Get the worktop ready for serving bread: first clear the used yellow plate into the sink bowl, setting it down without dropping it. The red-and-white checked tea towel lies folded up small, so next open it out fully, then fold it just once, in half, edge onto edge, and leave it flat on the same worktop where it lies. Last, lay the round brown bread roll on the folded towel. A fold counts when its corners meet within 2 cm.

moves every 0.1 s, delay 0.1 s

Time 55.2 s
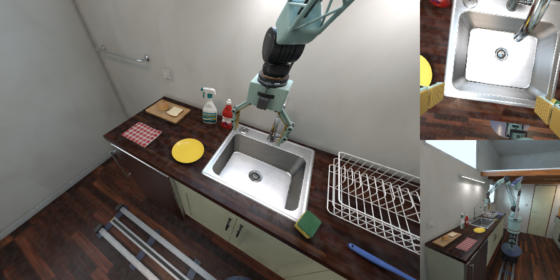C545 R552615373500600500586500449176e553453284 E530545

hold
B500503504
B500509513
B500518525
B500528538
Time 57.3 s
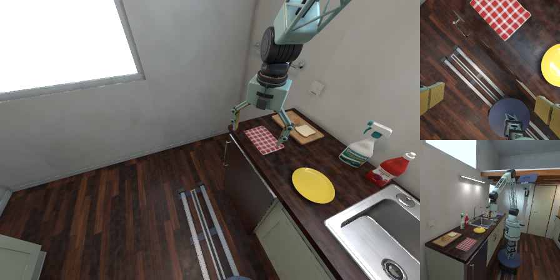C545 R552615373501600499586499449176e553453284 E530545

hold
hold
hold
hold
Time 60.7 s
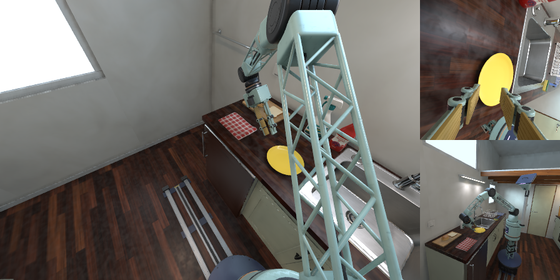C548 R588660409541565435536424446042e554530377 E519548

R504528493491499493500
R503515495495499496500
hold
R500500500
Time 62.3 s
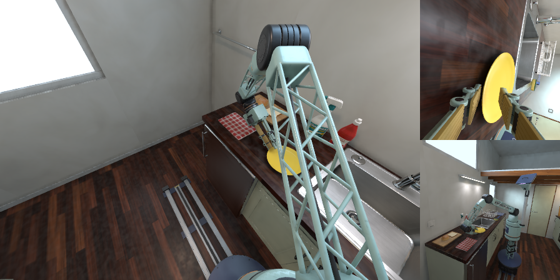C548 R595676399546553429529415456040e556542382 E519548

R500506501500500500473
R499508502
R499507502500500500470
R499504502
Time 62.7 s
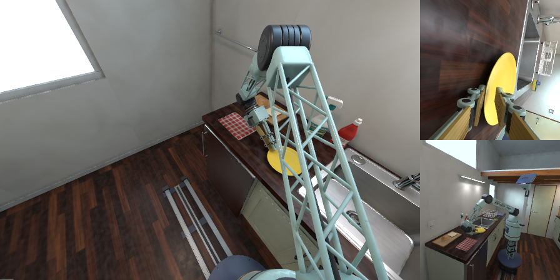C548 R595679398546553429529415456009e556544382 E519548

R499503501
hold
R500501500
hold
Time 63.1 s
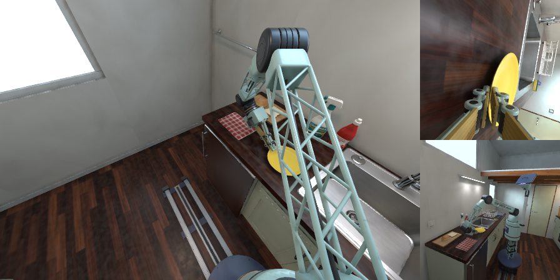C548 R595680399547553429529415456004e556545383 E519548

R500499500
R500491500
R500482500
R499477500
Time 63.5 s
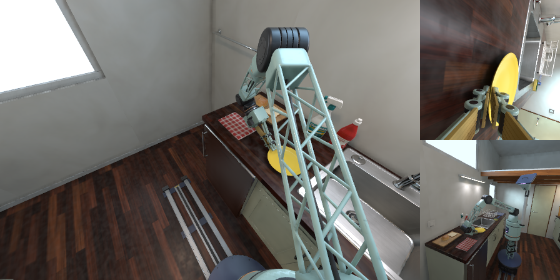C548 R595678399547553429529415456004e556542382 E519548

R499476501
R500477500
R500479500
R500488500
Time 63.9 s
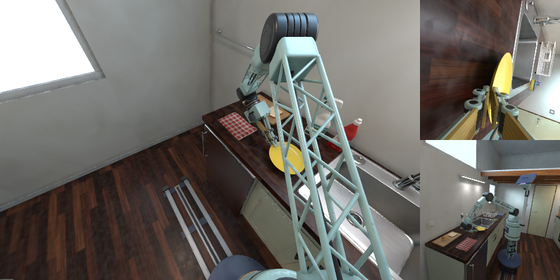C548 R595669399546555430530416454004e556535379 E519548

hold
hold
R500499500
hold
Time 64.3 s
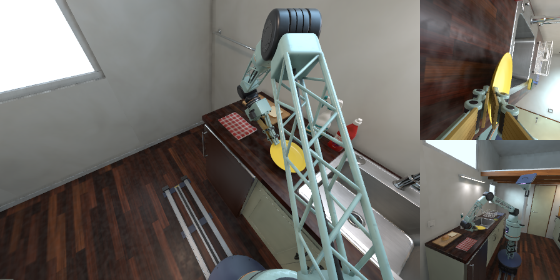C548 R595666399546554430530416455004e556534378 E519548

R500499500499500499500
R505498495
R515495486
R527491476500500500500
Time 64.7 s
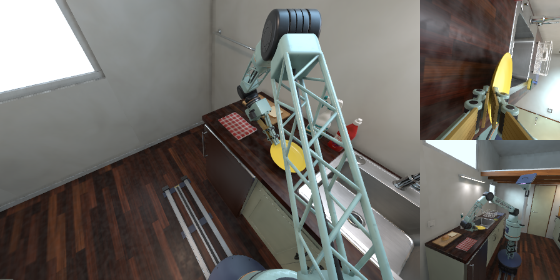C548 R596666398547553429529416455004e557533378 E519548

R535488470
R538488466500501501500
R539488465500501501500
R538489465501501501500
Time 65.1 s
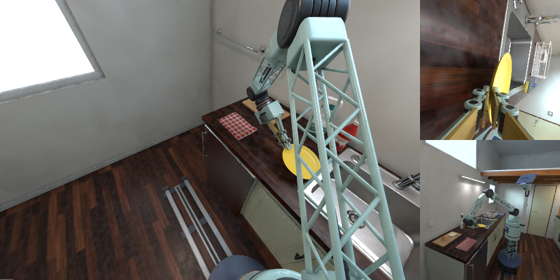C548 R609662386546555431530417454005e566523372 E519548

R538491464
R538494463501500500500
R538496463501500501500
R538498462501501501500
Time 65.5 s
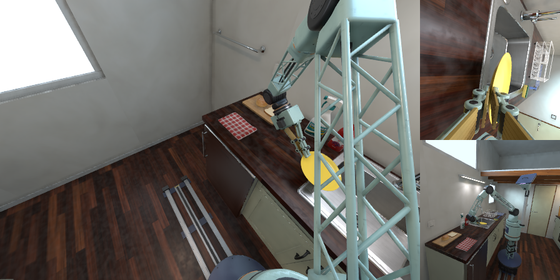C548 R628659369545558433532419451005e581509362 E519548

R538501462501501501500
R537504462501500501500
R536505461502500501500
R536506462503500501500
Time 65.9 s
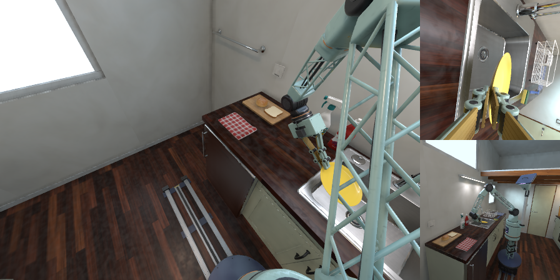C548 R642660354543562434534421449005e591504356 E519548

R536507462502501502500
R536507461502501502500
R536507461502500501500
R535507461502500501500
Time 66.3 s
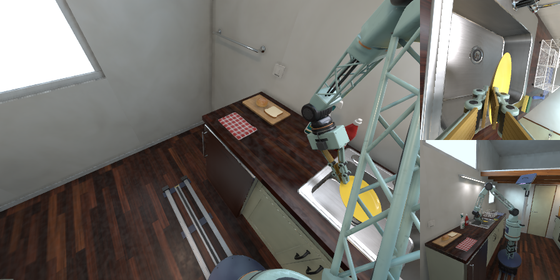C548 R657663338541566437536425445005e605499347 E519548

R533510463502500501500
R531515465502500502500
R527520467503500502500
R524525471503500502500
